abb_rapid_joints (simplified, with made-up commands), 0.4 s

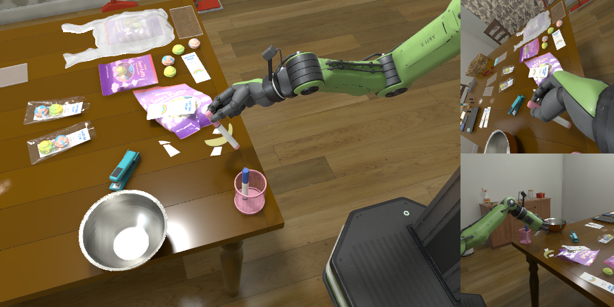R joints 4 24 117 -73 136, 565 -308 154, 89 27 -36, 5 -85 -53, 10, tips 15 35 124, 24 60 125, 6 60 125, -10 43 56. Torso joints 614. Camera 694 285 844, -16 -57 -81, -96 28 -1
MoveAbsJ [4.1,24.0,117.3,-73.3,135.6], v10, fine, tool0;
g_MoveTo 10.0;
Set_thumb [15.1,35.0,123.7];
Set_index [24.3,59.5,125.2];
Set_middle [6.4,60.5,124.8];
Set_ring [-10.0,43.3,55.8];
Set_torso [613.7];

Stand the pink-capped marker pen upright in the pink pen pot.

MoveAbsJ [-8.2,22.0,122.9,-43.2,127.0], v400, fine, tool0;
g_MoveTo 0.0;
Set_thumb [17.0,53.8,116.9];
Set_index [21.6,49.6,121.5];
Set_middle [5.4,51.5,120.3];
Set_ring [-10.0,43.5,55.8];
